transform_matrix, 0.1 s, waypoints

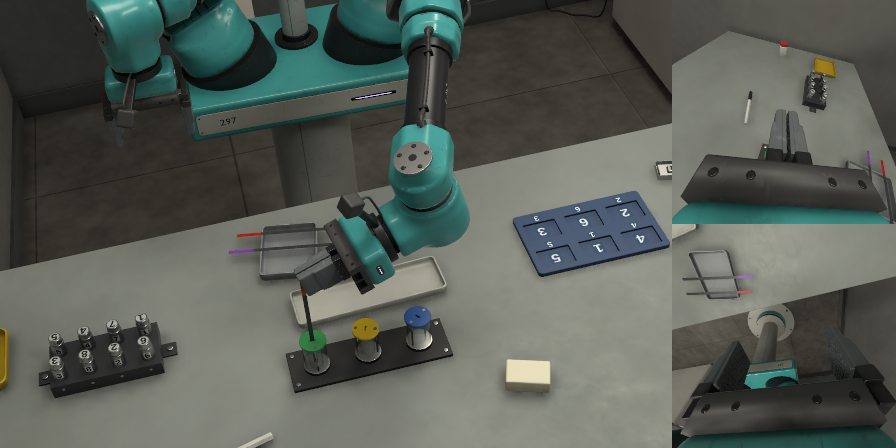R 539 -253 243, 0 0 -100, 0 -100 0, 94. L 840 -72 182, 20 -94 -26, -98 -20 -1, 1. Camera 1795 -85 1186, -72 4 -69, 16 98 -10
right matrix: 1.000 0.000 0.000 0.539 0.000 -1.000 0.000 -0.253 0.000 0.000 -1.000 0.243; gripper: 0.094
left matrix: 0.039 -0.980 0.195 0.840 -0.262 -0.199 -0.944 -0.072 0.964 -0.015 -0.264 0.182; gripper: 0.001

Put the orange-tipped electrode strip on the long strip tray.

left matrix: 0.043 -0.980 0.196 0.840 -0.254 -0.200 -0.946 -0.071 0.966 -0.010 -0.257 0.218; gripper: 0.000
